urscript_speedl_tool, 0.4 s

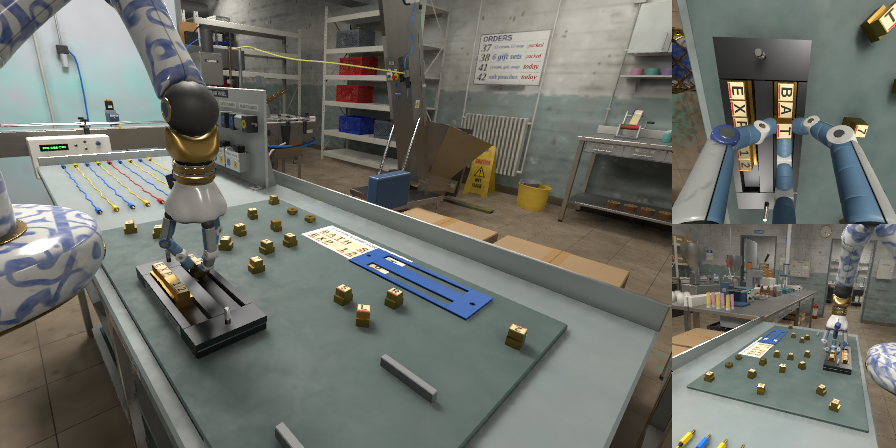R -220 286 549, -7 99 9, 97 5 24, 14, tips 0 -16 146, 15 9 146, -10 6 145. Base. Camera 346, 2 35 94, 100 -4 0

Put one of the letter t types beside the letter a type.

speedl(in_tool([0.001, -0.002, 0.020, 0.00, 0.00, 0.00]), a=5)
rq_move(254)
set_thumb([0.000, -0.002, 0.002])
set_index([0.003, 0.002, 0.002])
set_middle([-0.004, 0.002, 0.003])
set_base([0.000, 0.000, 0.000])
